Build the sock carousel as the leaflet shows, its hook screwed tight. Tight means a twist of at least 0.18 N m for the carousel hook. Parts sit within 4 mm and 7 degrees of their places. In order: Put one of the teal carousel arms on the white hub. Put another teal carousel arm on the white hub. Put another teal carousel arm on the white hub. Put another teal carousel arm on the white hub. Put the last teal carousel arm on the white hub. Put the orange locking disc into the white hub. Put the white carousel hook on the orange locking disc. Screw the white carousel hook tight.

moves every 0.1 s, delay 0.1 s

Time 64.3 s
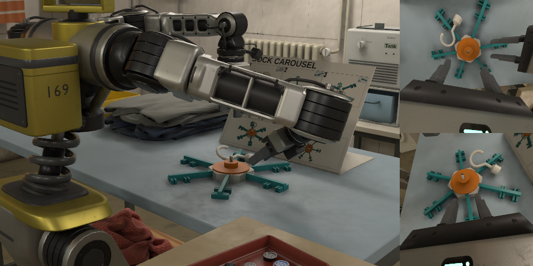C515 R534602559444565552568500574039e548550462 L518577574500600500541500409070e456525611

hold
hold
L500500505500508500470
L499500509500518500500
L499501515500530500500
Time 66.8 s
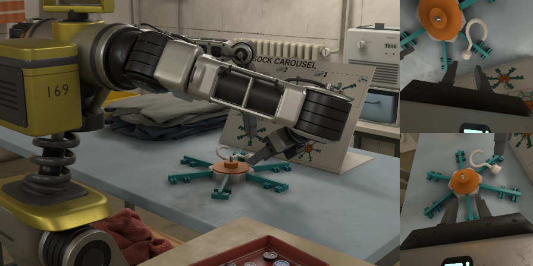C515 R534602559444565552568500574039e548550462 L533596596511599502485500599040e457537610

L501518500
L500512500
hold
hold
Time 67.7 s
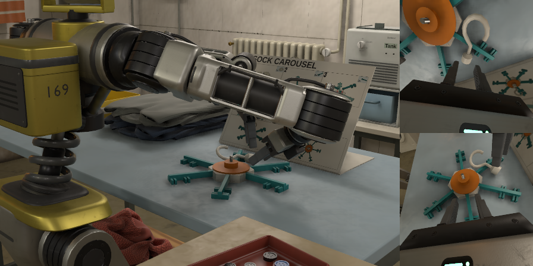C515 R534602559444565552568500574039e548550462 L534605596513599502491500600036e457541609

L501519500500500499500
L500517500
L500515500
L500509500
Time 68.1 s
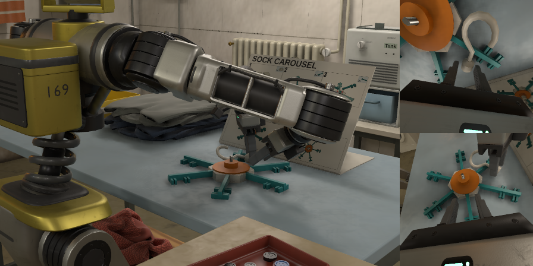C515 R534602559444565552568500574039e548550462 L534613595513599502491500600036e457545608

hold
hold
L500500500500500500464
hold
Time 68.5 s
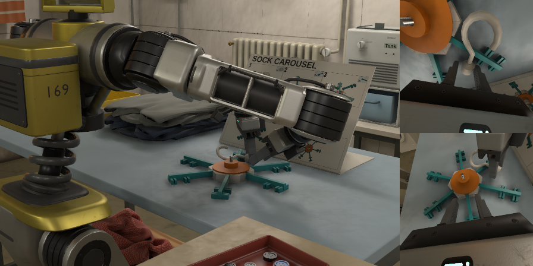C515 R534602559444565552568500574039e548550462 L534615595513599502491500600036e457547607

hold
hold
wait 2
L500488500
L499476500
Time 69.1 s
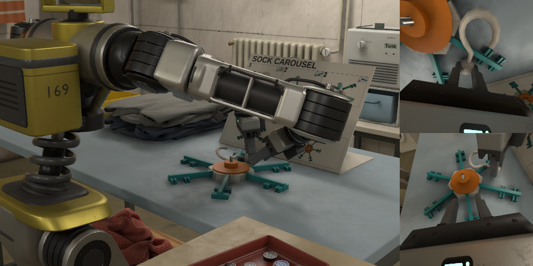C515 R534602559444565552568500574039e548550462 L534614595513599502491500600025e457547607

R500500500 L493468501500497502500
L484467501499492505500
L467474501497482511500
L450484500495473517500
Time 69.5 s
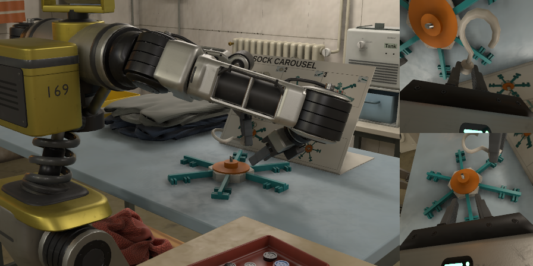C515 R534602559444565552568500574039e548550462 L529601595509600502482500598025e455540611

L442493494492466520500
L443497486489461520500
L449499478487459518500
L458499472485459516500
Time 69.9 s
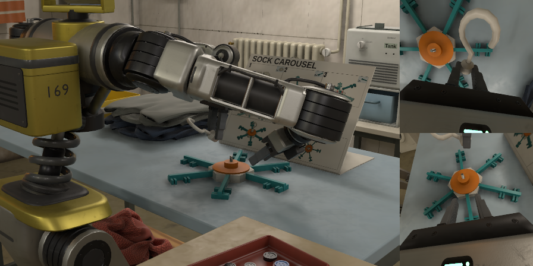C515 R534602559444564552568500574039e548550462 L506598591484598486435500576025e447539619

L471498467481459513500
L482498465478460511500
L494498465475461508500
L504497466473462505500e469526508
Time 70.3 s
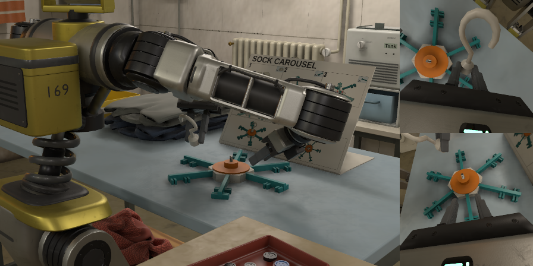C515 R534602559444565552568500574039e548550462 L495597577487585450403500526025e435547626

L514496470471464501500
L522495476470466497500
L526498486472470494500
L525502494476475493500
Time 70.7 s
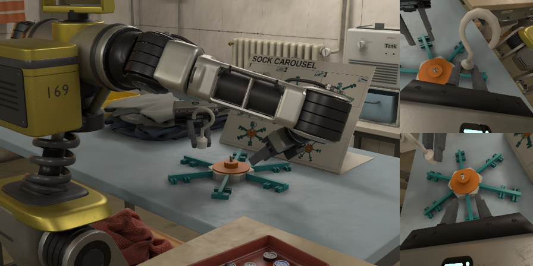C515 R534602559444565552568500574039e548551462 L501595566521557420403500474025e421559628

L517509499485484494500
L509513501493493497500
L503509500498498499500
L501504499
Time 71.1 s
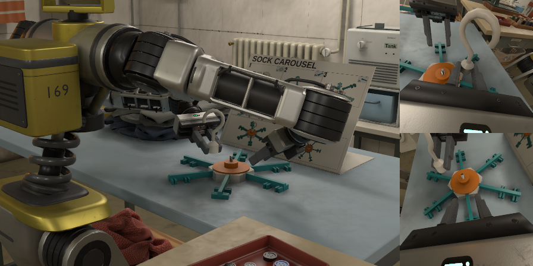C515 R534602559444565552568500574039e548551462 L508598565540539417410499456025e415571624

L500501500
hold
hold
L509500505
L518501510
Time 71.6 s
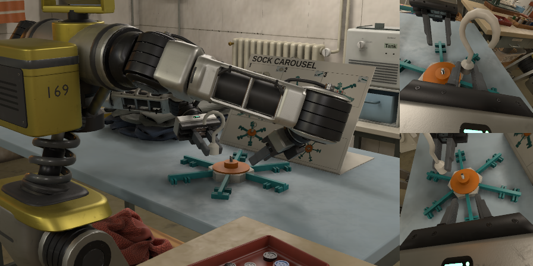C515 R534602559444565552568500574039e548551462 L508599565541539417410500456025e415571624

L524501512500500499500
L524502512
L517504510
L510506506
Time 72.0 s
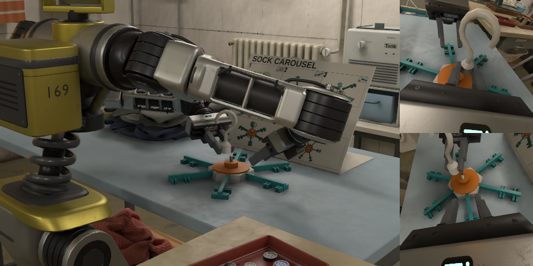C515 R534602559444565552568500574039e549551462 L517599570541538417410500456025e423571621

hold
L501501500
hold
hold
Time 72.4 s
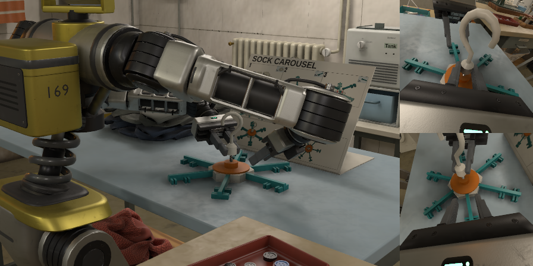C515 R534602559444565552568500574039e549551462 L519601572541539417410500456025e425572620

hold
L501503500
L501506500
L500507500
L500506500
hold
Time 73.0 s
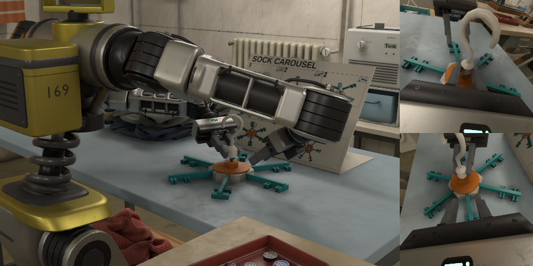C515 R534602559444565552568500574039e549551462 L519603572541539417410500456025e425572619

hold
L500500500
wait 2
L500503500
L500505499
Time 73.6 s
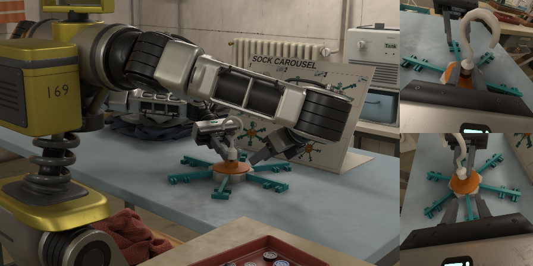C515 R534602559444565552568500574039e549551462 L519604572541539417410500456025e426573619

L500504499
L499502499500500500540
L499502500500500500540
L500501500500500500540
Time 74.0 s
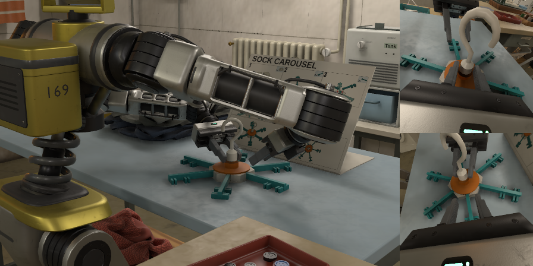C515 R534602559444565552568500574039e549551462 L519605571541539417410501456049e425573619

L501499500500500500512
hold
L500500500
L499499501
L496492507
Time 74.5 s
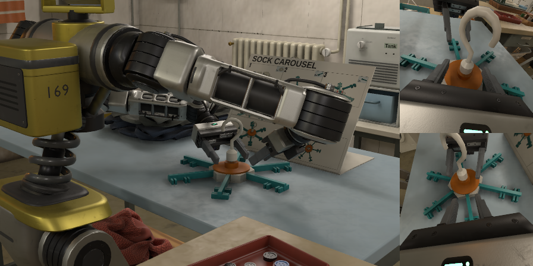C515 R534602559444565552568500574039e548551462 L519605571541539417410501456076e426573618

L493483514
L490476521
L489471524500500500494
L495466523503497501500
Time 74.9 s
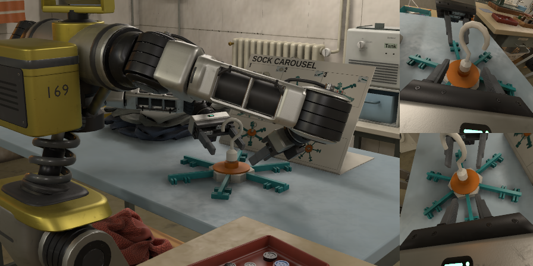C515 R534602559444565552568500574039e548551462 L517599577541539417410501456076e422570622

L503462519506493504500
L513458515510488507500
L520455512513484509500e508452515
L521452511514482510500e512444512
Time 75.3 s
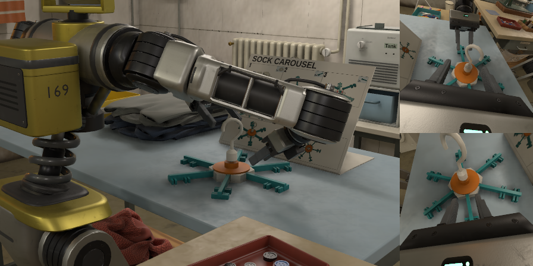C515 R534602559444565552568500574039e548551462 L517583585547548426415500447070e420559629

L517451512513481511500
L513451512513481513500
L510451511513481515500
L509455501512478518500
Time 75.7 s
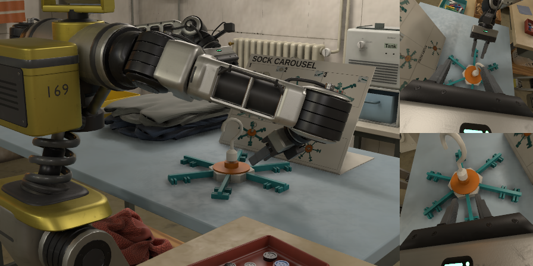C515 R534602559444565552568500574039e548550462 L525562591554569452433500426070e426534632

L509464488512475521500
L508486472511474522500
L504510463509475522500
L494532469507477521500
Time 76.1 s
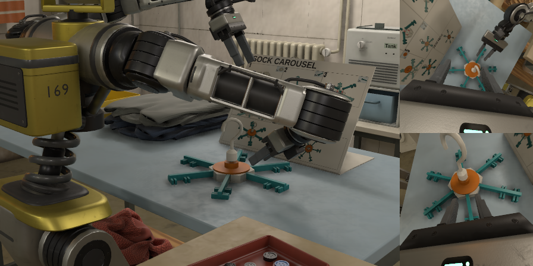C515 R534602559444565552568500574039e548550462 L529547586541590483463499407070e440510621

L485545480504480520500
L480550487502482518500
L480548488501483516500
L483538490500487513500
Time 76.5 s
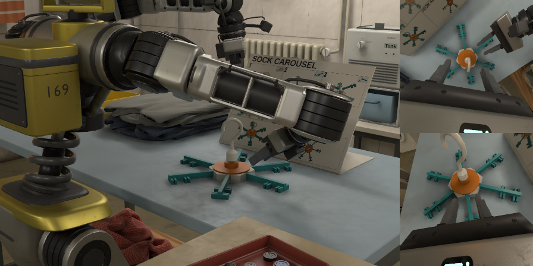C515 R534602559444565552568500574039e548550462 L524565576515599499493500400070e452509610

L488526493500491509500
L494513497500495505500
hold
L500500500
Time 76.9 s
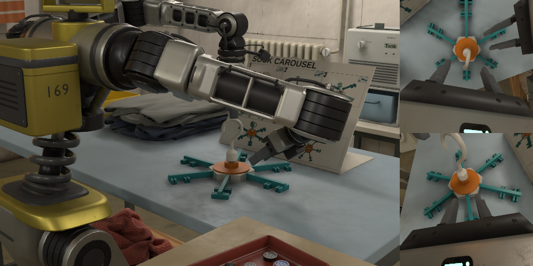C515 R534602559444565552568500574039e548550462 L519577573501600500508500400070e456514608

hold
hold
R501509499500499501500 L500507500
R501517499 L501514500
R501521499500499501500 L501518500
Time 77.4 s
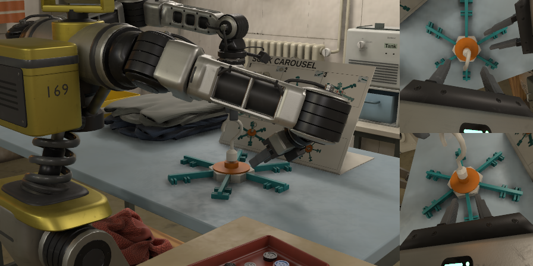C515 R534604559443564551567500574039e548551462 L518579573500600500508500400070e456514608

R501520499 L501518500e502506499
R500518499 L500517499e502505499
R500514500 L500514499
R500508500 L500509500
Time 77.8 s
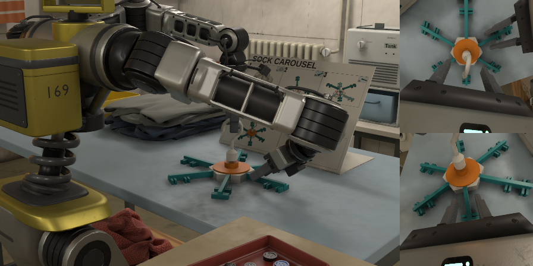C515 R534612558442564551566500575039e548555464 L519586572500600500508500400070e457517608

hold
L500500500
R500500500500500500460
hold
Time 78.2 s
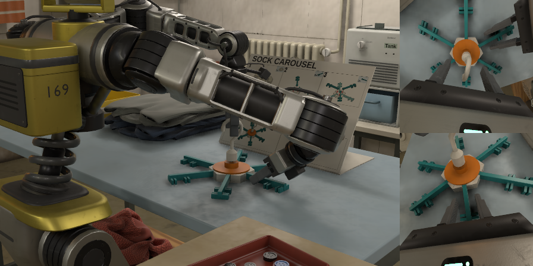C515 R534614558442564551567500575037e548556464 L519588572500600500508500400070e457519608

hold
hold
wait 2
L500500500500500500460
L500500500500500500460
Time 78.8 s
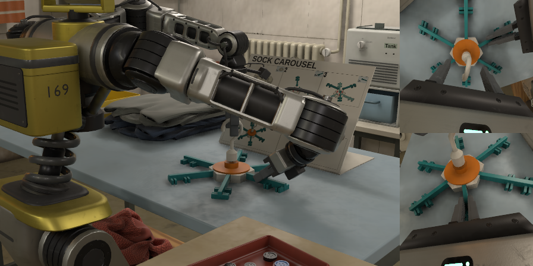C515 R535614558442564551566500575008e548556464 L519588572500600500508500400070e457519608

L500500500500500500460
L500500500500500500466
hold
hold
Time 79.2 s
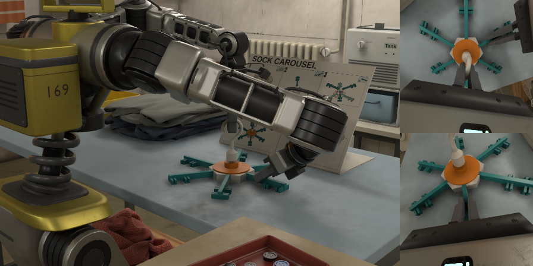C515 R535614558442564551566500575008e548556464 L519588572500600500508500400008e457518608

L500500500500509500500
L500500500500525500500
L500500500500539500500
L500500500500550500500
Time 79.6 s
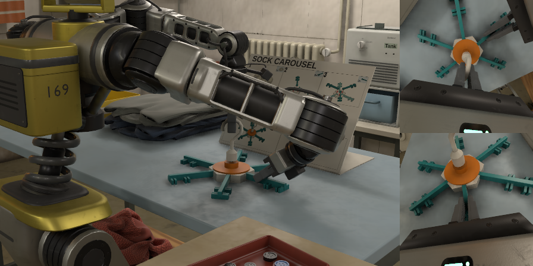C515 R534614558442564551566500575008e548556464 L519588572500600500483500401008e457519608

L500500500500555500500
L500500500500557500500
L500500500500557500500
L500500500500557500500
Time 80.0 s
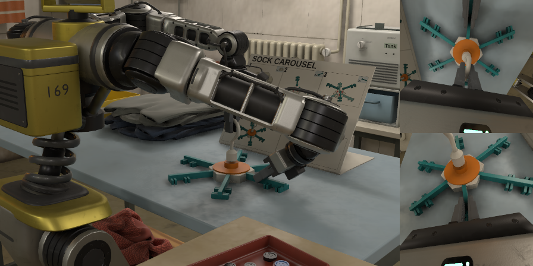C515 R534614558442564551566500575008e548556464 L519588572500600500417500445008e457522609

L500500500500557500500
L500500500500557500500
L500500500500557500500
L500500500500557500500
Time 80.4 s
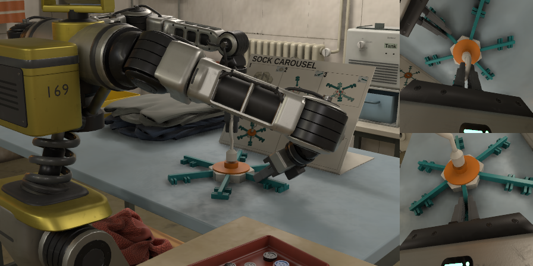C515 R535614558442564551566500575008e548556464 L519588572500600500403500526008e457524609

L500500500500557500500
L500500500500557500500
L500500500500557500500
L500500500500556499500e499499501
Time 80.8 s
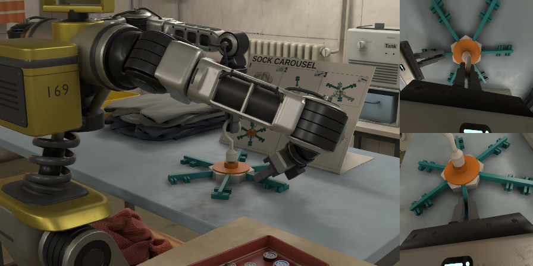C515 R534614558442564551566500575008e548556464 L519588572500600500456500590008e457526609

L500500500500553499500
L500501500500547500500
L500501500501533500500
L500501500500515500500
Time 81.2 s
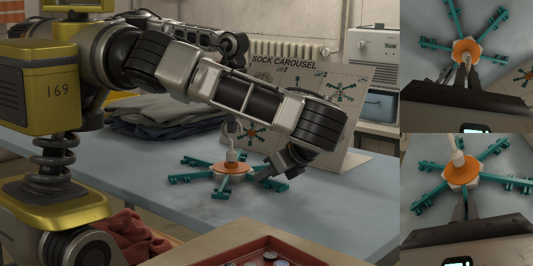C515 R534614558442564551566500575008e548556465 L519588572500600500527500596008e457527609

hold
hold
L500500500500500499540
L500500500500500499540
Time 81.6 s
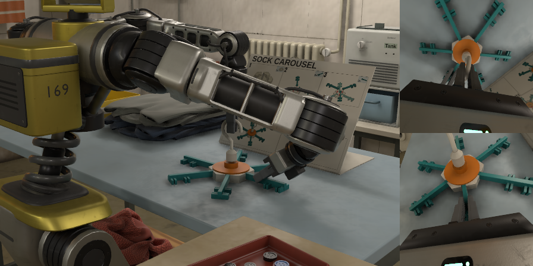C515 R534614558442564551566500575008e548556465 L519588572500600500534500594011e457527609

L500500500500500500540
L500500500500500500522
hold
hold
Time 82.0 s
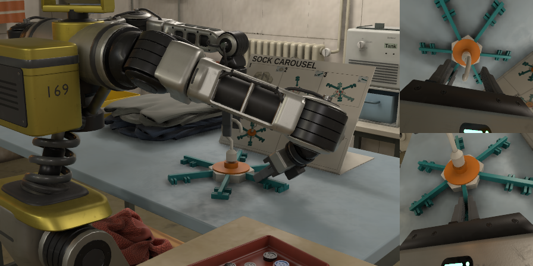C515 R534614558442564551566500575008e548556465 L519588572501600500534500594070e457527610

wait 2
L500500500500497500500
L500500500500483500500
L500500500500467500500
L500500499500454500500
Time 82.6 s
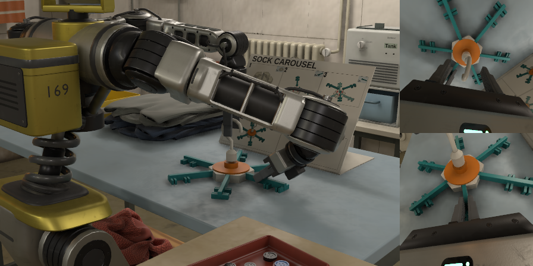C515 R534614558442564551566500575008e548556465 L519588572501600500524500597070e457527610

L500500499499447500500
L500500500499443500500
L500500501500442500500
L500500500500443500500
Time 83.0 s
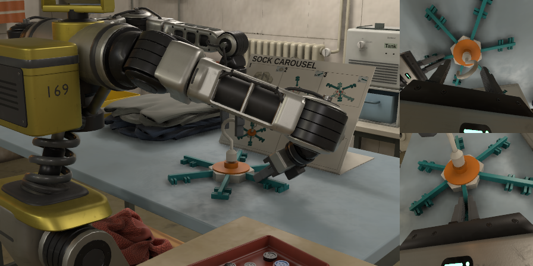C515 R534614558442564551566500575008e548556465 L519588572501600500451501587070e457526610

L500500500500443500500
L500500500499442500500e501492498
L500500500499442500500
L500500500500443500500
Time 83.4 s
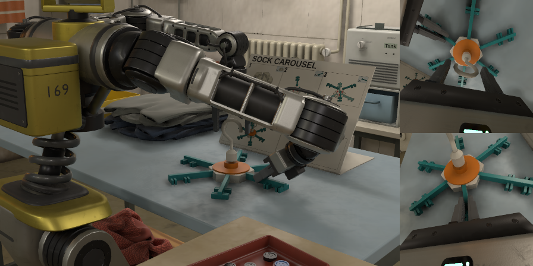C515 R534614558442564551566500575008e548556464 L519588572500600500402500520070e457524609

L500500500500443500500
L500500500500442500500
L500500500499442500500
L500500500499443500500
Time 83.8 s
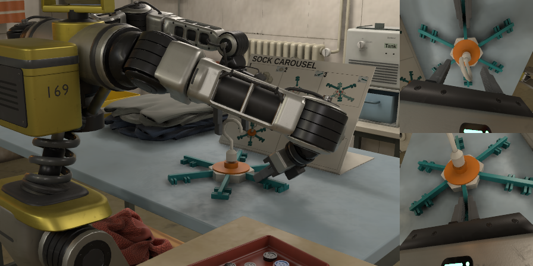C515 R534614558442564551566500575008e548556464 L519588572500600500421500438070e457522608

L500500501500443500500
L500500500500443500500
L500500500500442500500
L500500500500442500500
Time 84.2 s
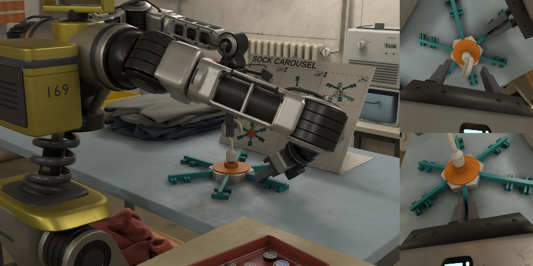C515 R534614558442564551566500575008e548556464 L519588572501600500495500400070e457520608

L500500500500443500500
L500500500499443500500e501490496
L500499500499443500500
L500500500500442501500
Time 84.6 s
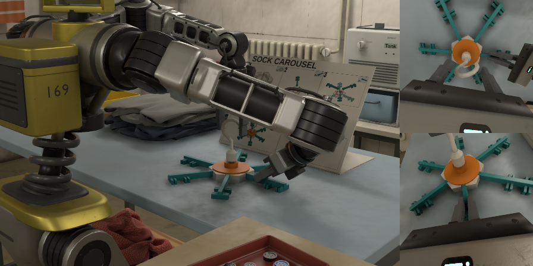C515 R534614558442564551566500575008e548556464 L519588572501600500572499431070e457516607

L500500500500442501500
L500500500500443500500
L500500500500444500500
L500500500500450500500
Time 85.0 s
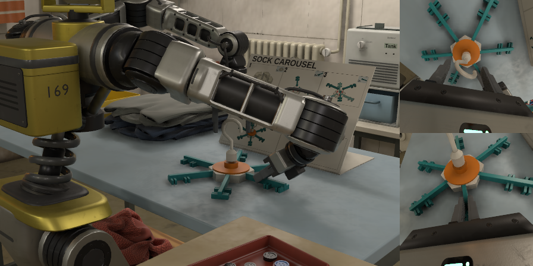C515 R534614558442564551566500575008e548556464 L519588572500600500600500510070e458513605

L500500500500459500500
L500500500500476500500
L500500500500491500500
hold
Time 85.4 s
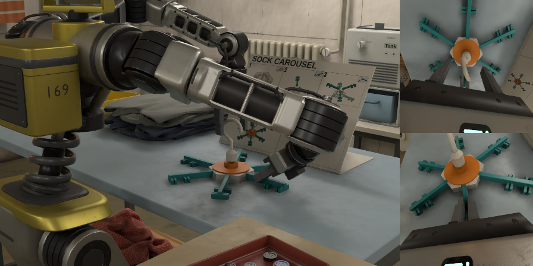C515 R534614558442564551566500575008e548556464 L519588572500600500577500564070e458510603

hold
L500500500500501500460
L500500500500501500460
L500500500500500500460
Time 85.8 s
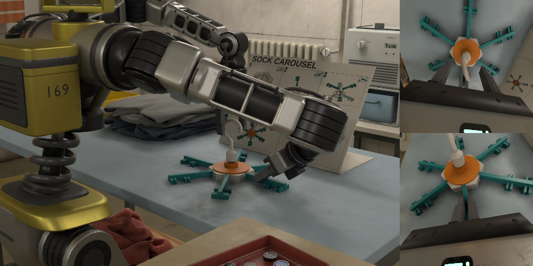C515 R534614558442564551566500575008e548556464 L519588572500600500576500564049e458510603

L500500500500500500466
hold
hold
L501500500500503500500
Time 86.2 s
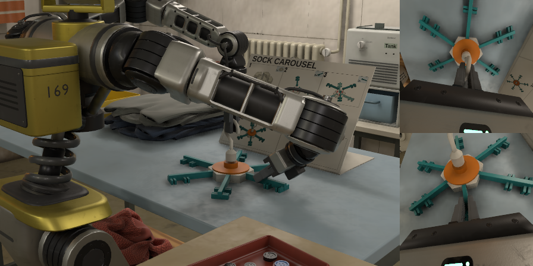C515 R534614558442564551567500575008e548556464 L519588572500600500577500564008e458510603

L501500500500516500500
L500500500500532500500
L500500500500546500500
L500500500500553500500
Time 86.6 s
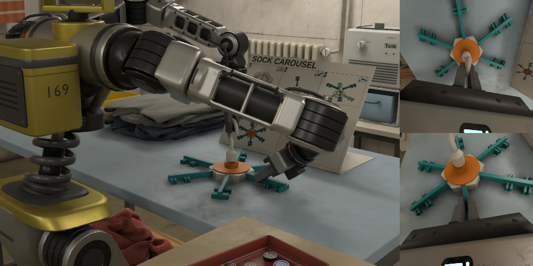C515 R534614558442564551566500575008e548556464 L519588572500600500593500536008e458511604

L500500500500556500500
L500500500500557500500
L500500500500557500500
L500500500500557500500
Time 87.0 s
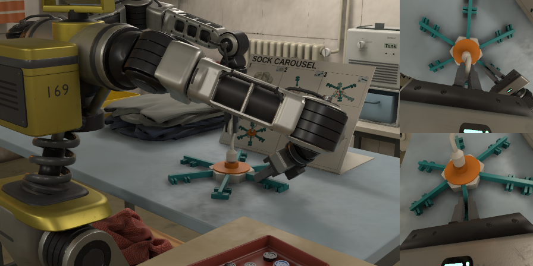C515 R534614558442564551566500575008e548556464 L519588572500600500589500455008e458515606

L500500500500557500500
L500500500500557500500
L500500500500558499500
L500500500500558499500
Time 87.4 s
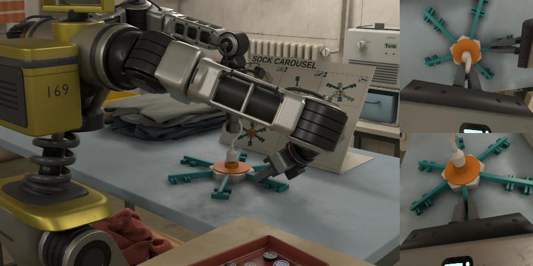C515 R534614558442564551566500575008e548556464 L519588572500600500525500403008e457519607

L500500499500557500500
L500501499500557500500
L500501499500557500500
L500501499499557500500e499501501
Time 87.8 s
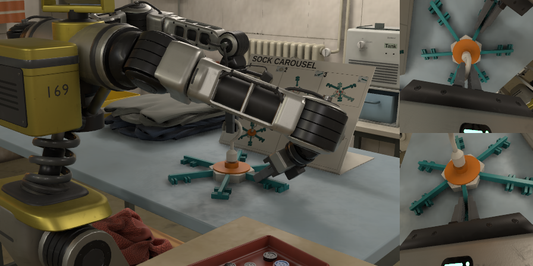C515 R534614558442564551566500575008e548556464 L519588573500600500443500418008e457522608

L500501499499557500500
L500501499500557500500
L500501499500557500500
L500501499499557500500
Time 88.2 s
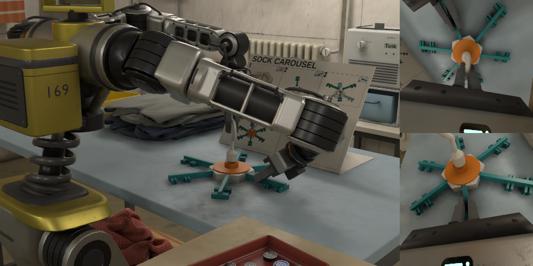C515 R534614558442564551566500575008e548556464 L519588572500600501401500489008e457523608

L500501500499557500500
L500501499499558500500
L500501499500558500500
L500501499500557500500
